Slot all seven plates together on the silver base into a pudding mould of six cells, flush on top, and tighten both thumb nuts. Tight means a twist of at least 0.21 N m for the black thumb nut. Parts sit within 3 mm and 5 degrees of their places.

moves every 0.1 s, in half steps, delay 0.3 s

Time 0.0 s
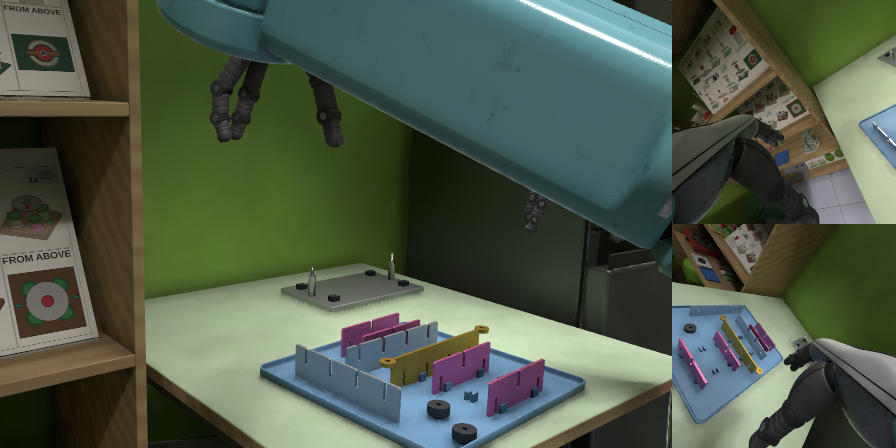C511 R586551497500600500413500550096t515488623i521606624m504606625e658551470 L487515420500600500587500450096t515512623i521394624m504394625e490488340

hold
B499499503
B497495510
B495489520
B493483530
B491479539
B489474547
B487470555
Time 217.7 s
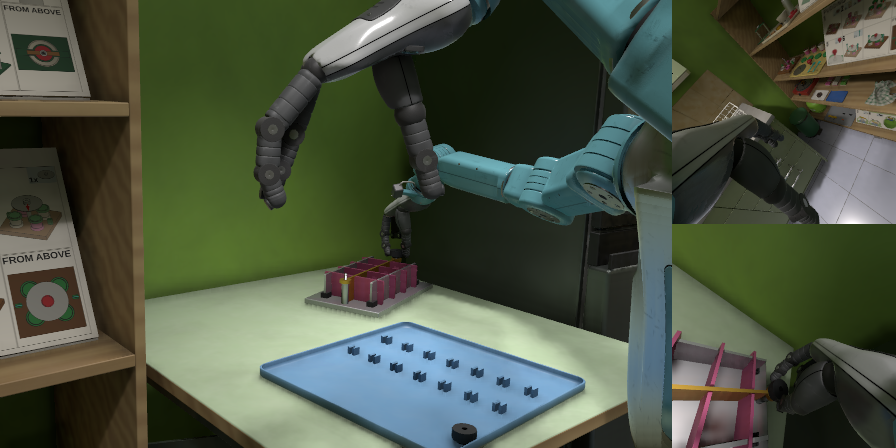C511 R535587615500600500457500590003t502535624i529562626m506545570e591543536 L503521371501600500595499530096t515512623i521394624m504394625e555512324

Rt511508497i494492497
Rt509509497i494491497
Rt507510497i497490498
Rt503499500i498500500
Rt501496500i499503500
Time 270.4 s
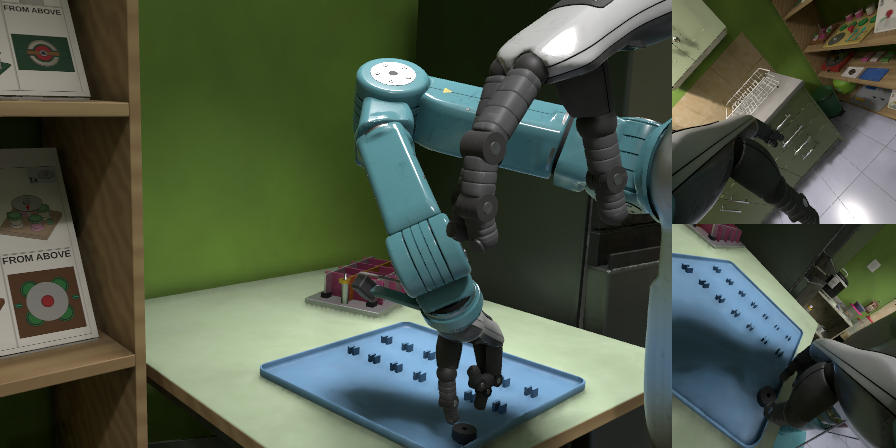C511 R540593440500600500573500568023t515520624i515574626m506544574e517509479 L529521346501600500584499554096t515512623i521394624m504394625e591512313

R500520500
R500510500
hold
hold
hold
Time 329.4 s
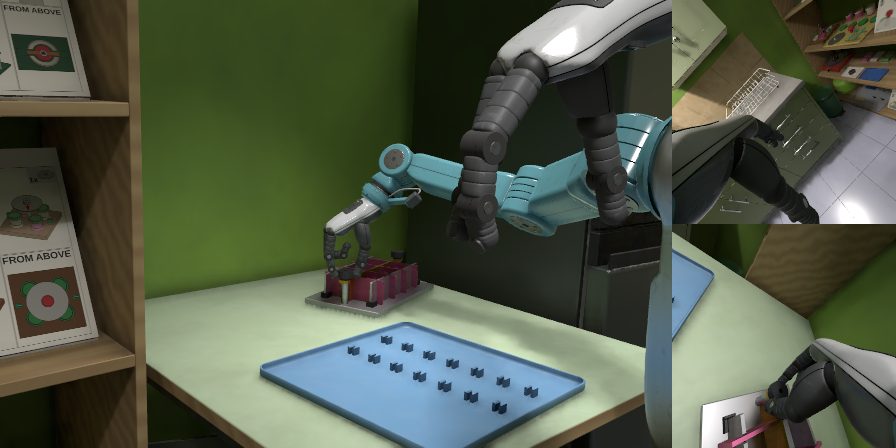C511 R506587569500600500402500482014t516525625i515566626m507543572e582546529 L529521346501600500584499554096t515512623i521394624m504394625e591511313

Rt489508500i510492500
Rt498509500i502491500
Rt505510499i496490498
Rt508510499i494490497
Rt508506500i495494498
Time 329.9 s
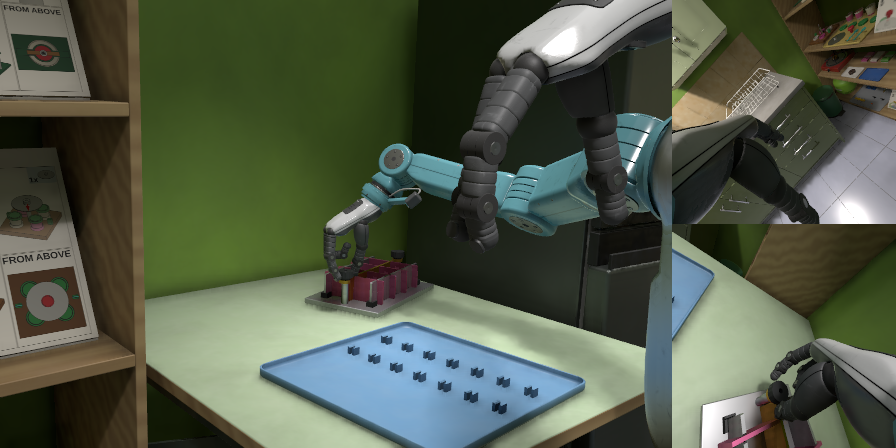C511 R506587569500600500402500482009t499528625i531562626m507543572e582546529 L529521346501600500584499554096t515512623i521394624m504394625e591511313

R500500500t508505500
Rt509505499i495495498
Rt510505499i494495498
Rt511505498i493495497
Rt511506498i493494497
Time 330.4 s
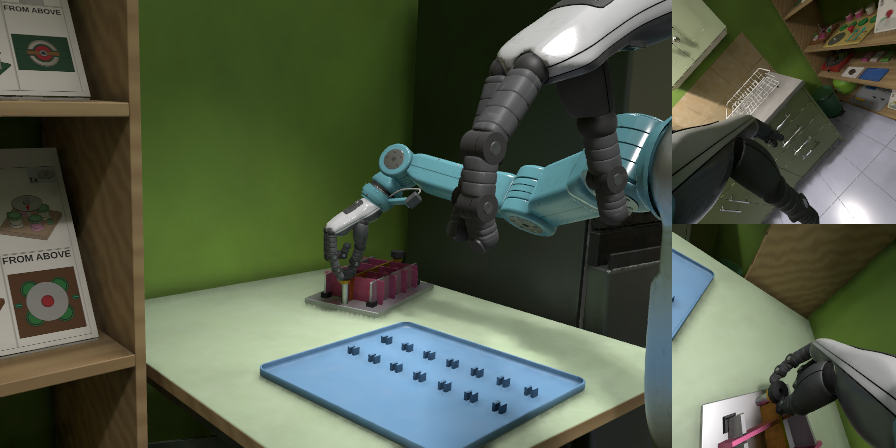C511 R507587569500600500402500482003t501532625i528558626m507543572e582546529 L529521346501600500584499554096t515512623i521394624m504394625e591511313

Rt511507498i494493497
Rt510508498i495492497
Rt509509498
Rt504499500i499501500
Rt502496500i500504500
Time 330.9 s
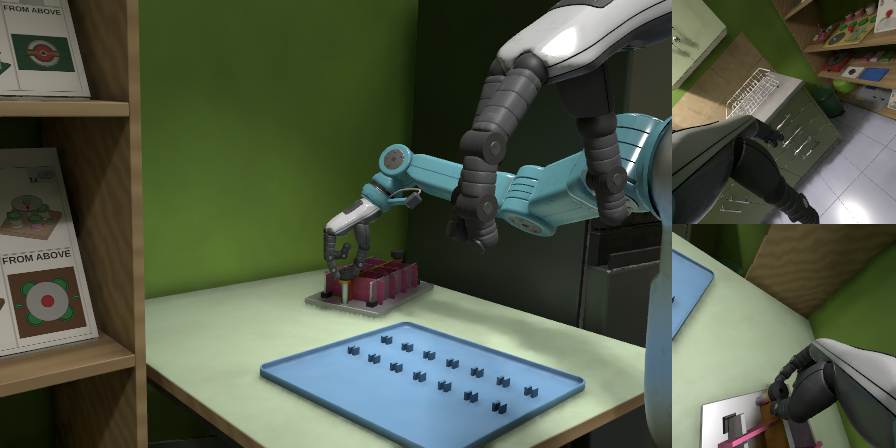C511 R506587569500600500402500482011t509527625i519563626m507543572e582546529 L529521346501600500584499554096t515512623i521394624m504394625e591511313

Rt500496500i501504500
Rt495498500i505502500
Rt489502500i510499500
Rt486506500i513494500
Rt488508500i511493500
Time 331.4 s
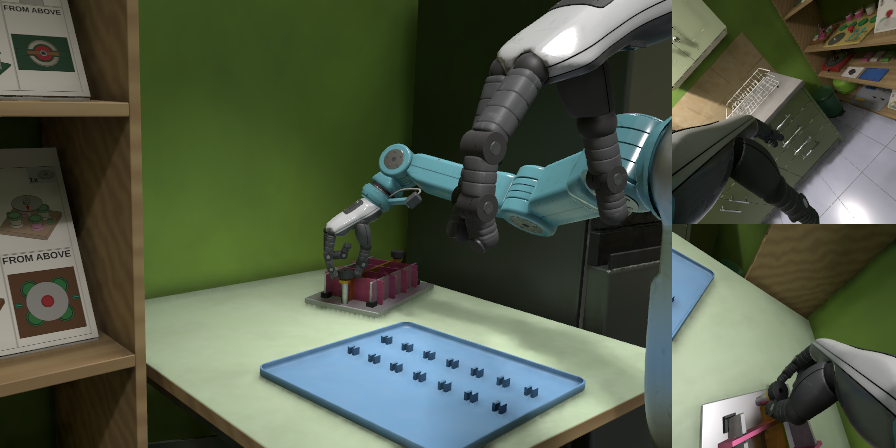C511 R507587569500600500402500482017t514523625i517567626m507543572e582546529 L529521346501600500584499554096t515512623i521394624m504394625e591511313

Rt496508499i504492499
Rt503510499i497491498
Rt508510499i494490498
Rt509506500
Ri496494498
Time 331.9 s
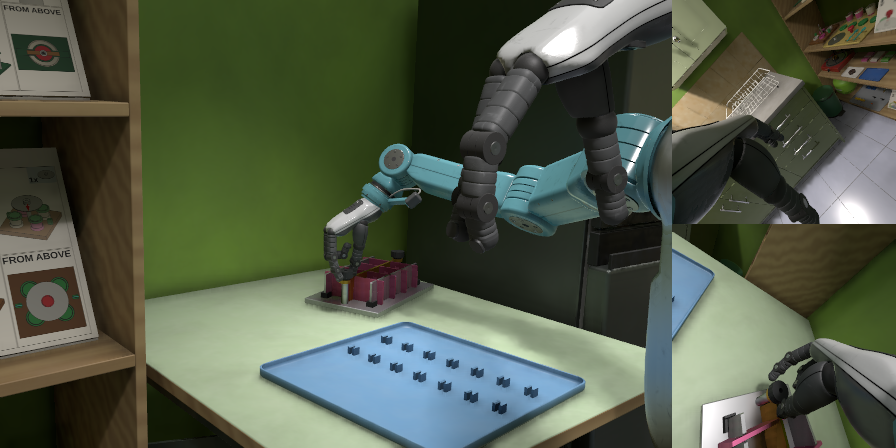C511 R507587569500600500402500482007t498530625i532561626m507543572e582546529 L529521346501600500584499554096t515512623i521394624m504394625e591511313

Ri496494498
hold
Rt508505500i496494498
Ri496494498
Rt508505499
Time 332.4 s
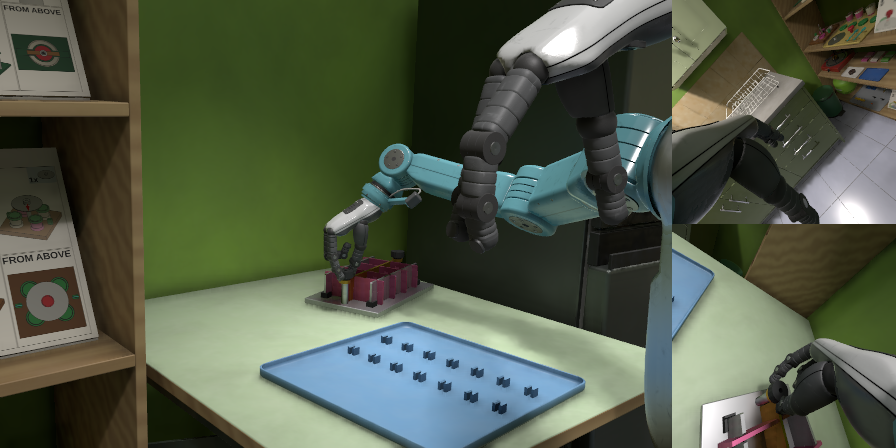C511 R507587569500600500402500482003t501533625i528558626m507543572e582546529 L529521346501600500584499554096t515512623i521394624m504394625e591511313

Rt508506499i496494498
Rt508506499
Rt501500500i500501500
Rt499498500i502503500
Rt498497500i503504499
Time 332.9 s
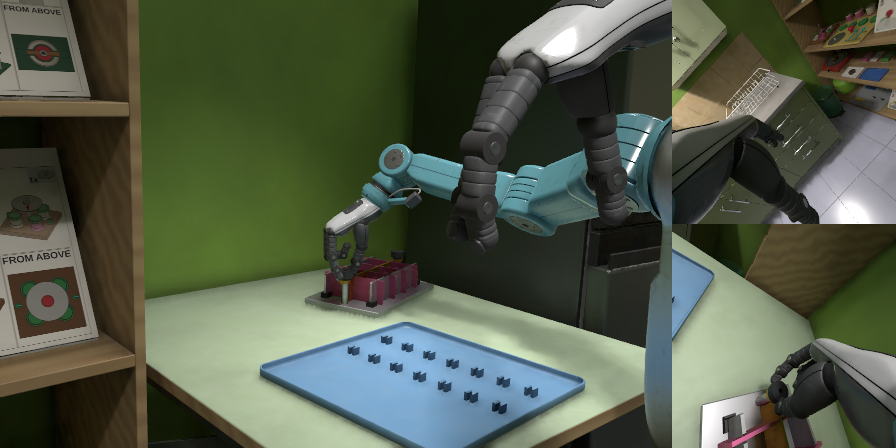C511 R506587569500600500402500482005t503531624i527559626m507543572e582546529 L529521346501600500584499554096t515512623i521394624m504394625e591511313

Rt498498500i503502499
Rt497500500i503500500
Rt496502500i503498500
Rt497503500i503497500
Rt499504500i501496500
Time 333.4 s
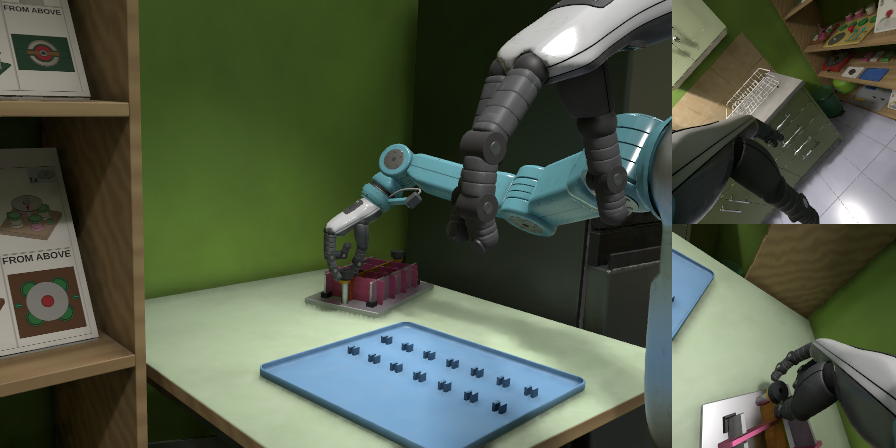C511 R507587569500600500402500482010t501528625i529563625m507543572e582546529 L529521346501600500584499554096t515512623i521394624m504394625e591511313

Rt504506500i498494499
Rt507509499i494491498
Rt508509499i493491498
Rt508506500i495494498
Rt508505500i496494498
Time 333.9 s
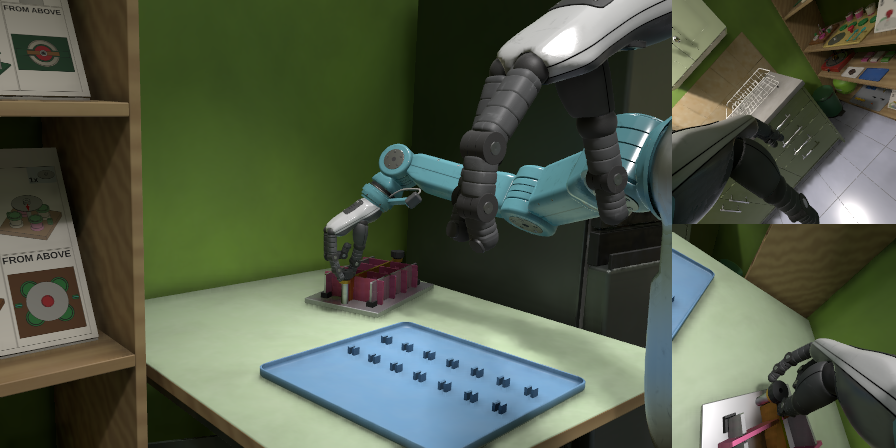C511 R507587569500600500402500482003t499533625i531557625m507543572e582546529 L529521346501600500584499554096t515512623i521394624m504394625e591511313

hold
Ri497494498
Rt507507500
hold
hold
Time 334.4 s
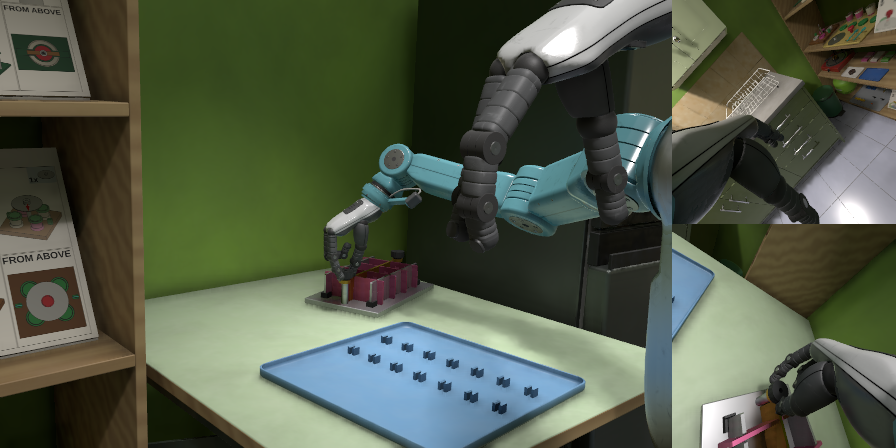C511 R507587569500600500402500482004t501532625i528558626m507543572e582546529 L529521346501600500584499554096t515512623i521394624m504394625e591511313

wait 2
Rt504507499i498495498
Rt499502499i501500499
Rt497498500i504503500
Rt498497500i502504500
Rt504494500i497506500
Rt511493500i490507500
Rt514494500i486506500
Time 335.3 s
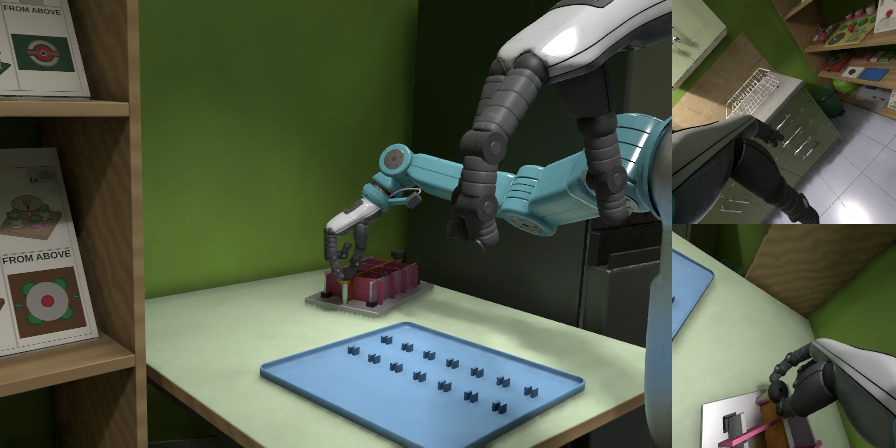C511 R507587569500600500402500482005t500531625i530559625m507543572e582546529 L529521346501600500584499554096t515512623i521394624m504394625e591511313

Rt499501500i501499500
Rt501501500i499501500m500500501
Rt505500500i495502500m499500502
hold
Rt505498499
